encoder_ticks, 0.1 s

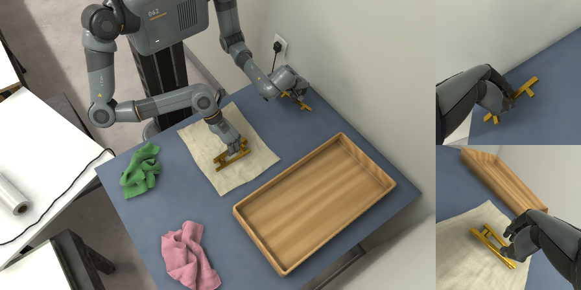R joints 22 31 -58 117 4 -77 57, 480 -7 877, 1 1 -100, 97 24 1, 21, tips 17 28 124, 25 65 125, 6 66 125, -14 66 121. L joints 1 7 -9 104 -31 -113 98, 437 348 852, 0 0 -100, 17 -99 0, 6, tips 16 -34 123, 24 -57 125, 6 -56 124, -13 -54 121. Torso joints 700. Base. Camera 984 -365 1938, -43 26 -87, 54 84 -1
2298,2401,1390,3382,2095,1168,2702,21,17,28,124,25,65,125,6,66,125,-14,66,121,2059,2125,1947,3233,1694,758,3163,6,16,-34,123,24,-57,125,6,-56,124,-13,-54,121,700,0,0,2048

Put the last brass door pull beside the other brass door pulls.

2285,2434,1418,3403,2117,1177,2686,23,17,27,124,25,67,125,6,66,125,-14,66,121,2047,2137,1917,3263,1698,777,3115,0,19,-57,114,23,-43,119,6,-49,121,-13,-51,120,700,0,0,2048
